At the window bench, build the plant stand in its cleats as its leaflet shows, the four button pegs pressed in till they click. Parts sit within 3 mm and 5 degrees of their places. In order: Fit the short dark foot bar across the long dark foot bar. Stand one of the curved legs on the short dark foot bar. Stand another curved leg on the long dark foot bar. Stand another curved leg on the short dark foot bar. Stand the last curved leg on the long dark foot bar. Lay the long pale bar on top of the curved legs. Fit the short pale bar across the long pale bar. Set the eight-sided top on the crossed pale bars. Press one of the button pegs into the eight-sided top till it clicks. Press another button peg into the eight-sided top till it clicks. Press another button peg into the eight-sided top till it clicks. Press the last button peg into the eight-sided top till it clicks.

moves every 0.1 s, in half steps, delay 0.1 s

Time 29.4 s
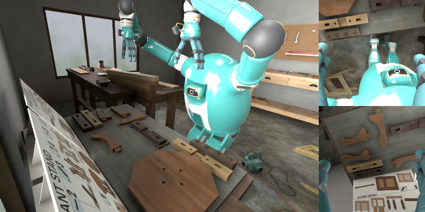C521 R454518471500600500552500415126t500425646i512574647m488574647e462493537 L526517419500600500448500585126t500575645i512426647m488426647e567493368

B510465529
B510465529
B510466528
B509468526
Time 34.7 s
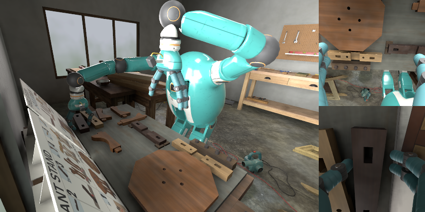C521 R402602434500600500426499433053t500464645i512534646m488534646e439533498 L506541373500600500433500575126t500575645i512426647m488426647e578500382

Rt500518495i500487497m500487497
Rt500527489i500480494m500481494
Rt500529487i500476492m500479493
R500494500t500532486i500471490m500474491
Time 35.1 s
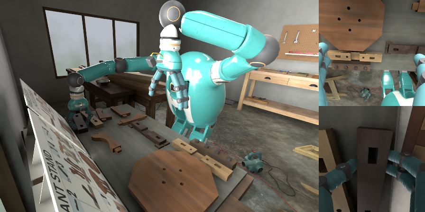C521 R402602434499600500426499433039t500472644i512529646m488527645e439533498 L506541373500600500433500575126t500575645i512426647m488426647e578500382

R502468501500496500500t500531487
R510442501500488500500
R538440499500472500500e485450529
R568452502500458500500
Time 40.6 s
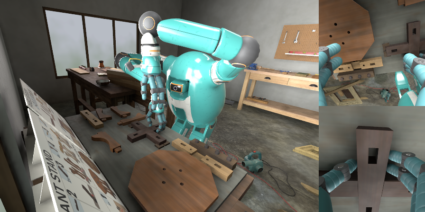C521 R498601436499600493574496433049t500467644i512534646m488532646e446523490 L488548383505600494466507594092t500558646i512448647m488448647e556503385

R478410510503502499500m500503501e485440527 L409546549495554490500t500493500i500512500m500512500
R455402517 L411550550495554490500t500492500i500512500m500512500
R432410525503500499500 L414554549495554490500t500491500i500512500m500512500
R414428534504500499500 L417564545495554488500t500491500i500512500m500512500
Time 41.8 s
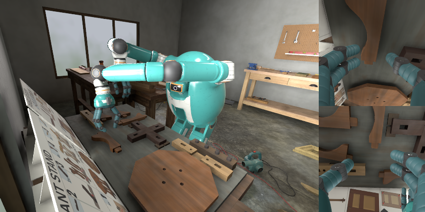C521 R444562456500600498574499432056t500463645i512536647m488537647e428506532 L448592405517596476572504569038t500530645i512475646m488475646e511527419

R412476533 Lt500499500i500498500m500498500
R436484524504500501500 Li500495501m500495501
R465494512 Lt500509503
hold
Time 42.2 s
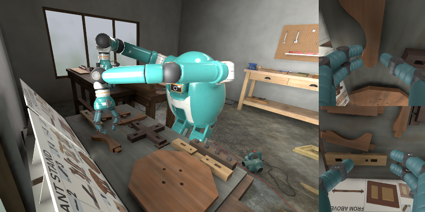C521 R427558463501600500574500432056t500463645i512536647m488537647e427506537 L447592405517596476573504568033t500526645i512475646m488475646e511527419

R500500500
hold
hold
hold
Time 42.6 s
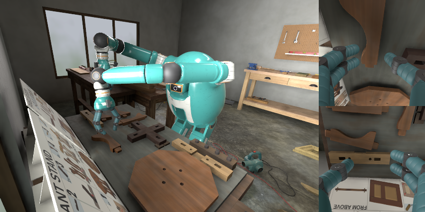C521 R426558463500600500574500432056t500463645i512536647m488537647e427506537 L447592405517596476573504568038t500528645i512473646m488473646e511527418

L503526499500502500500
L505548497500504500500
L505548497
L501534498
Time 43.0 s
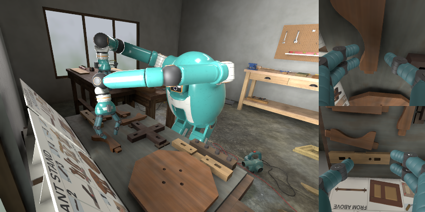C521 R426558463500600500574500432056t500463645i512536647m488537647e427506537 L448599404517596476574504567038t500528645i512473646m488473646e512531418

L500528500
L499526502
L500516500
hold
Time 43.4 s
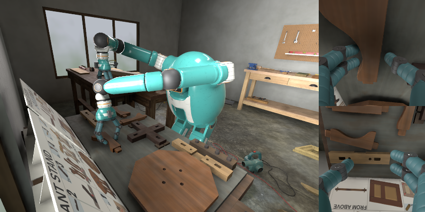C521 R426558463500600500574500432056t500463645i512536647m488537647e427506537 L448605405517596476574504567038t500528645i512473646m488473646e512534419

hold
hold
Lt500496500i500504500m500504500
Lt500488500i500512500m500512500
Lt500496500i500502500m500502500
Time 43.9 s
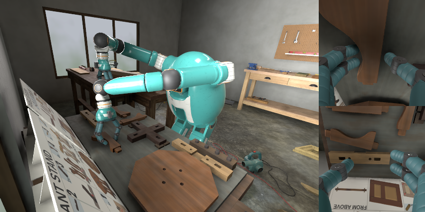C521 R426558463500600500574500432056t500463645i512536647m488537647e427506537 L448604404517596476574504567031t500525645i512476647m488476647e512534418

Lt500491497i500507498m500507498
Lt500481492i500515495m500514495
Lt500470485i500524490m500524490
L500494500t500470484i500525490m500524490
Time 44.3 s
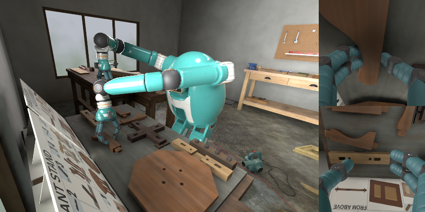C521 R426558463500600500574500432056t500463645i512536647m488537647e427506537 L448605404517596476574504567022t500519644i512480646m488480646e512534418

L500472500502500501500t500469483i500526489m500525489
L502448501506500506500t500470484
L508438500519500519500m500526489
L516438501535500530500
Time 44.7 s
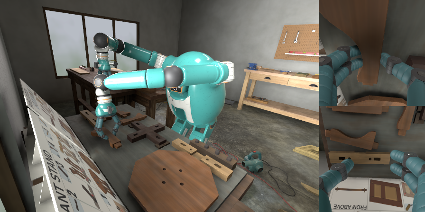C521 R426558463500600500574500432056t500463645i512536647m488537647e427506537 L449595405510598483574504567021t500519644i512480646m488480646e517528410

L527440502541502536500
L534444504543502538500
L542448507543500538500e613500413
L548450508543500536500e617510427
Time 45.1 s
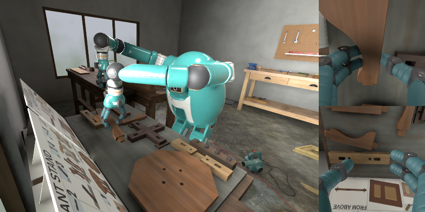C521 R426558463500600500574500432056t500463645i512536647m488537647e427506537 L455583406482598513573505568021t500519644i512480646m488480646e539525389

L551456512543502536500e617522440
L553464512543502536500
L553472512543500536500
L555476513544500539500
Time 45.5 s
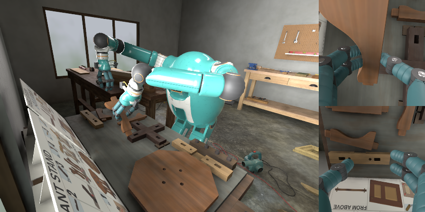C521 R426558463500600500574500432056t500463645i512536647m488537647e427506537 L466574410457580541572504569021t500519644i512480646m488480646e565531378

L555486513544502539500
L550494513543502536500
L543510511543504536500
L533524508541504536500
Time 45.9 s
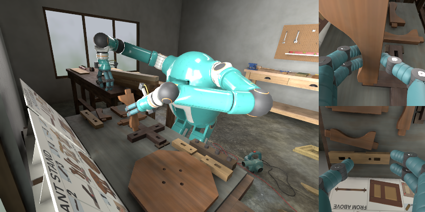C521 R426557463500600500574500432056t500463645i512536647m488537647e427506537 L477572414439548563572502569021t500519644i512480646m488480646e587546378

L518532502530500526500
L506530500517500514500
L500518500506502506500
hold
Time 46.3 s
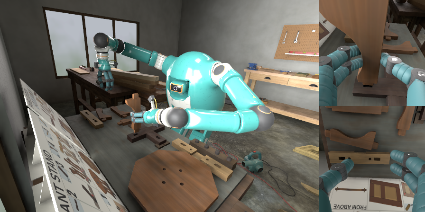C521 R426558463500600500574500432056t500463645i512536647m488537647e427506537 L479577414434529569572501569021t500519644i512480646m488480646e591558381

L500500500500500500500
hold
hold
L499506504499496502500
L500512506499494502500e510518507
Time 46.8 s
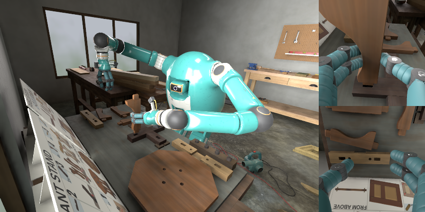C521 R426558463500600500574500432056t500463645i512536647m488537647e427506537 L479577414433529568572502570021t500519644i512480646m488480646e592559381

L501516504497496501500e508524509
L499516502e501522509
L500518500
L500516500
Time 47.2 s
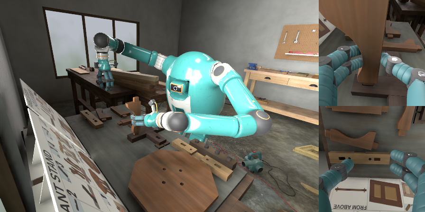C521 R426557463500600500574500432056t500463645i512536647m488537647e427506537 L479581415431529566570503571021t500519644i512480646m488480646e593563383

L499518502
L500518500e500520508
L500516500e499522510
L500512500e500518508
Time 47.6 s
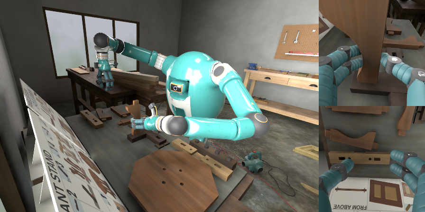C521 R426558463500600500574500432056t500463645i512536647m488537647e427506537 L479585415431529567570503571021t500519644i512480646m488480646e592567385

hold
hold
hold
R530512497497502501500t500504500i500496500m500496500 Lt500477490i500520493m500520493
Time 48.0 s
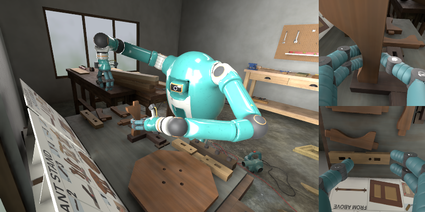C521 R426558463500600500574500432056t500463645i512536647m488537647e427506537 L479585415431529567570503571021t500519644i512480646m488480646e592568385

R564524497492506504500t500505500i500495500m500495500 L503504499t500492497i500507498m500507498
R591534497492506506500i500495500m500495500 Lt500501500i500499500m500499500
R604542495492506506500t500505500i500495500m500495500 Lt500502500i500498500m500498500
R606556495490508505500t500505500i500495500m500495500e500508481 Lt500503500i500497500m500497500
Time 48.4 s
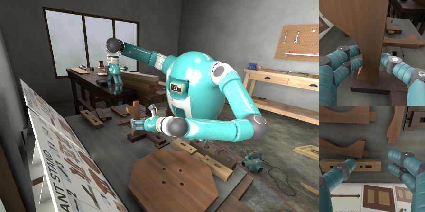C521 R445565462496600495571499429047t500468645i512531647m488532647e427507537 L479585415431529567570503571026t500521644i512478646m488478646e593568385

R597566497490508505500t500508499i500493499m500493499e500512473 L506500495501500498500t500504500i500496500m500496500
R580580498490508505500t500502500i500498500m500497500e498526466 L521484479501498496500t500507500i500494500m500494500
R562592496491506503500t500508498i500493498m500493498e499536462 L537468461499498491500t500506501i500496500
R536588499493506502500t500498501i500501500m500501500 L538462457494494471500i500497500
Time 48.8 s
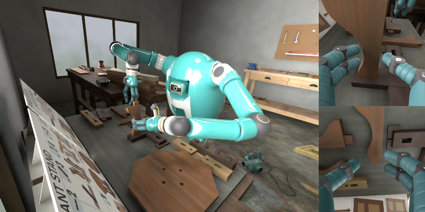C521 R463582461491599488567497426035t500474645i512526646m488526646e427512529 L484583410432532566570500572037t500527645i512473646m488473646e597564384

R515564500495504503500m500501500 L533450460490488453500t500502501
R503536503t500496501 L531454461486484443500
L530454457484482443500t500501500
L529458454486480445500
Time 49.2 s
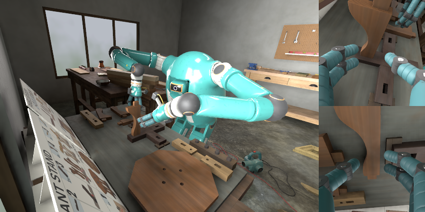C521 R465591461490598486566496425038t500472645i512527646m488527646e427517527 L491573401444562554558482580040t500529645i512472646m488472646e598541378

L530462451483476447500
L528464450480474450500
R500500500 L528468450479472452500
L529470448477470451500
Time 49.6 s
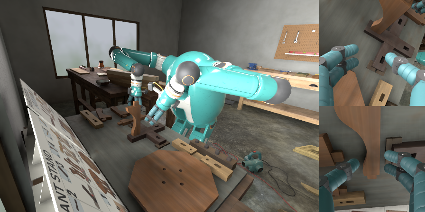C521 R465591461490598486566496425038t500472645i512527646m488527646e427517527 L498566389464587535532477592040t500530645i512472646m488472646e592527377

L528474450474470454500
L528476450471468458500
L527480452471468460500
L523484461475474467500
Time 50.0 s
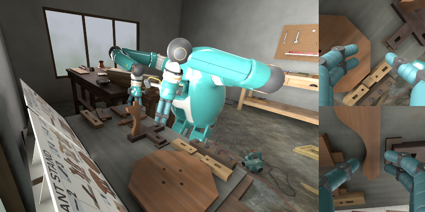C521 R465591461490598486566496425038t500472645i512527646m488527646e427517527 L505560377490599510503490599041t500530645i512472646m488472646e583520377

L517488472480480477500
L509494484489490488500
hold
L500502500498500499500
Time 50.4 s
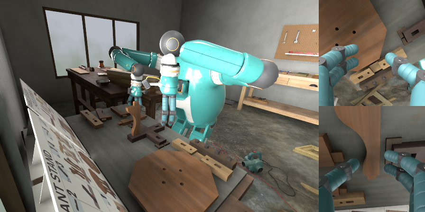C521 R465591461490598486566496425038t500472645i512527646m488527646e427517527 L508559373500600500493500600041t500530645i512472646m488472646e580518378

hold
hold
R497518497
R497536497
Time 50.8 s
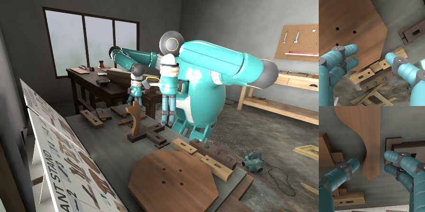C521 R464593461490598485566496425038t500472645i512527646m488527646e426518527 L508559373500600500493500600041t500530645i512472646m488472646e580518378

R496540499501498498500
R496536499
R498528499
R499522502
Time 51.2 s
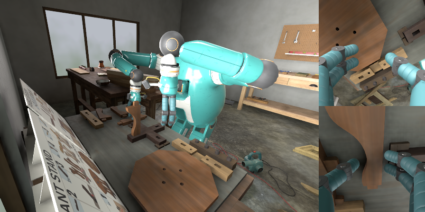C521 R464600460491599486566495425038t500472645i512527646m488527646e426523526 L508559373500600500493500600041t500530645i512472646m488472646e580518378

R496516505
R494512506
R496508505
hold
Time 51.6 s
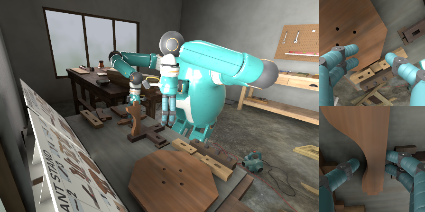C521 R463603462491599486566496425039t500472645i512527646m488527646e426525527 L508559373500600500493500600041t500530645i512472646m488472646e580518378

R500500500
hold
Rt500504500i500496500m500496500
Rt500512500i500488500m500488500
hold
Rt500505498i500496499m500497499
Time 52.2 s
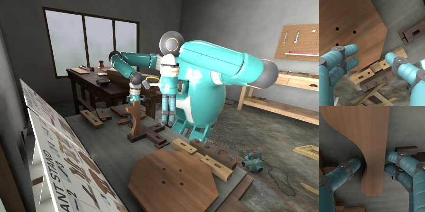C521 R463603462490599486566495425027t500478646i512522647m488522647e426525527 L508559373500600500493500600041t500530645i512472646m488472646e580518378

Rt500514492i500490495m500491495
Rt500526485i500482491m500482491
R500494500t500527485i500479491m500480491
R500470500499496502500t500529485i500475490m500476490
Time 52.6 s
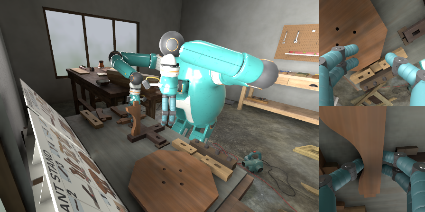C521 R463603462491599486566496425022t500481643i512521646m488520645e426524527 L508559373500600500493500600041t500530645i512472646m488472646e580518378

R503444499498488506500
R505432497497468516500e507448498
R508430496496448528500
R512434489496440532500
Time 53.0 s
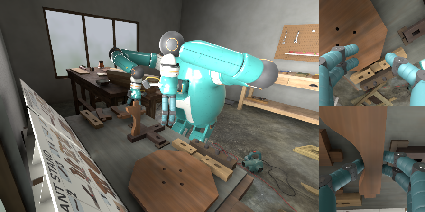C521 R463591461485597481578501438022t500481643i512520646m488520645e427515528 L508559373500600500493500600041t500530645i512472646m488472646e580518377

R516438482499438535500
R522442477503440539500
R525446472505442539500
R529454467507444540500e534456446
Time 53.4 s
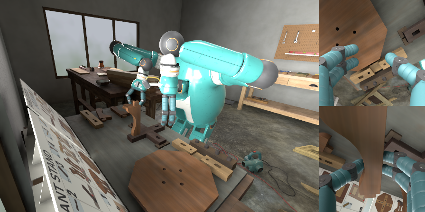C521 R467577457470591470595525480022t500481643i512520646m488520645e431505520 L508559373500600500493500600041t500530645i512472646m488472646e580518378

R532460464508444542500e539454441
R535464461509446545500 L500500500
R536468459513448546500
R537472455515450546500
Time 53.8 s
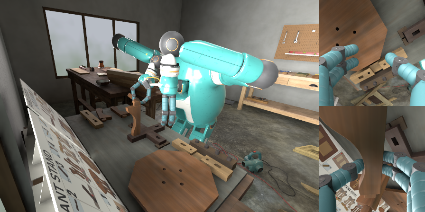C521 R474569448456580460581555521022t500481643i512520646m488520645e441496506 L508559373500600500493500600041t500530645i512472646m488472646e580518378

R540480454517452547500
R540484454518456550500
R540488452519458552500
R542492452521458553500
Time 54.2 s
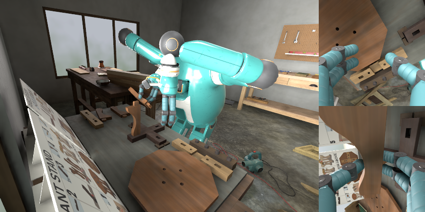C521 R483564438444567452543574552022t500481643i512520646m488520645e457490491 L508559373500600500493500600041t500530645i512472646m488472646e580518378

R542496452525460554500e592478445
R540502454525464554500
R538506453527468554500
R537512455529470555500
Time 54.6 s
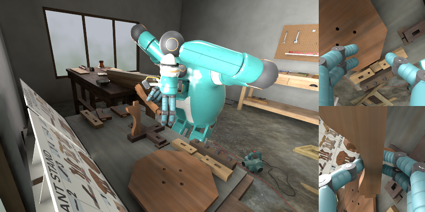C521 R491563427434551445494569572022t500481643i512520646m488520645e478488480 L508559373500600500493500600041t500530645i512472646m488472646e580518378

R536516457530472558500
R531520461530476558500
R528526465532478558500t500528487i500474489
R523534474534480559500
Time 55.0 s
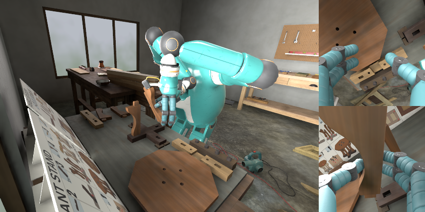C521 R499567417426533441454539580022t500481643i512520646m488520645e499493472 L508559373500600500493500600041t500530645i512472646m488472646e580518378

R517538480533484556500
R510536488523490541500
R503530497514494523500
R500518500
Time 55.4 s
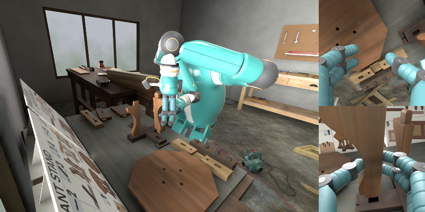C521 R502574414423518439438502578022t500481644i512520646m488520645e511502469 L508559373500600500493500600041t500530645i512472646m488472646e580518378

hold
R499500502500500500500
hold
R502500501
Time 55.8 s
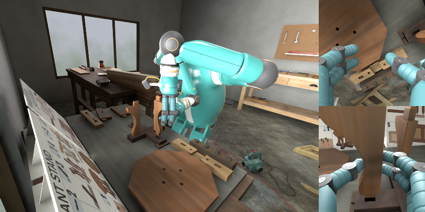C521 R502576414423517438437499578022t500481644i512520646m488520645e511503468 L508559373500600500493500600041t500530645i512472646m488472646e580518378

R505508497501502504500
R506516495502502507500
R505518497501500504500
R503516499
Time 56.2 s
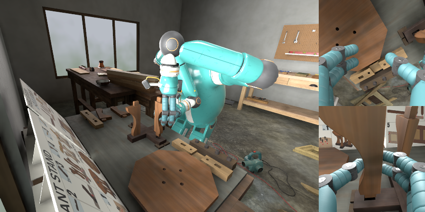C521 R503578413422515439438497578022t500481644i512520646m488520645e514506468 L508559373500600500493500600041t500530645i512472646m488472646e580518378

R500516500
R500518500e495518496
R500518500e485524493
R500518500e487524494
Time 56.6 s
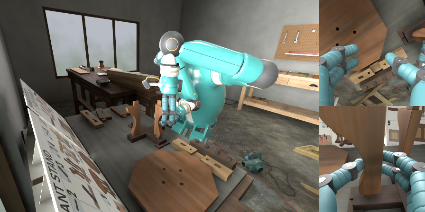C521 R503582413422515439438497578022t500481644i512520646m488520645e513510466 L508559373500600500493500600041t500530645i512472646m488472646e580518378

R500514500
R500510500
hold
R500504500
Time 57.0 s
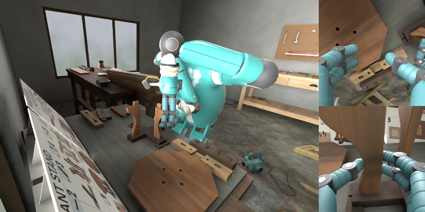C521 R503584413422514439438497578022t500481644i512520646m488520645e512513466 L508559373500600500493500600041t500530645i512472646m488472646e580518378

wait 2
Rt500522490i500480492m500481493
R501502503t500508497i500493498m500493498
Rt500499500i500501500m500501500
R502502501t500498500i500502500m500502500
R502502501t500497500i500503500m500503500
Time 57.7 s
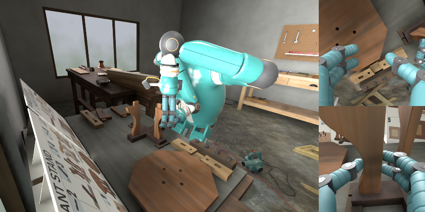C521 R503584413422515439438497578025t500479644i512521646m488521646e512513466 L508559373500600500493500600041t500530645i512472646m488472646e580518378

R505500504t500497500i500504500m500504500
R523492520497502497500t500494500i500505500m500506500
R540484533493504489500t500494501m500505501
R532482531480510471500
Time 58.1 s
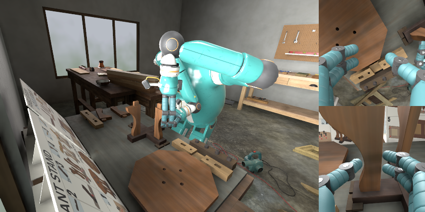C521 R507584416422516439438499579034t500475644i512526646m488526646e514512466 L508559373500600500493500600041t500530645i512472646m488472646e580518378

R514484521464518453500t500497501i500502501
R502488520460522448500e464484501
R498488520460524448500e475474505
R497486522459526450500e477466507
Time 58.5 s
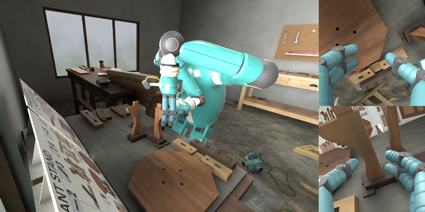C521 R510581422422528444456539581040t500471645i512529647m488528646e507507467 L508559373500600500493500600041t500530645i512472646m488472646e580518377

R495486524459530450500e472468508
R488490524459532450500e472468510 Le500498500
R484492524460534452500e471468512
R483490526460538452500e455480511
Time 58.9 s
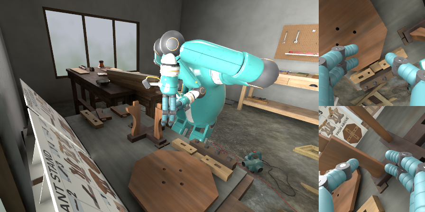C521 R508578427423542451496572569041t500471645i512529647m488528646e500500469 L508559373500600500493500600041t500530645i512472646m488472646e580517378

R482488526460540454500e442488511
R477492526463542457500e452482514
R475492526462544459500e461470519
R475492526462546459500
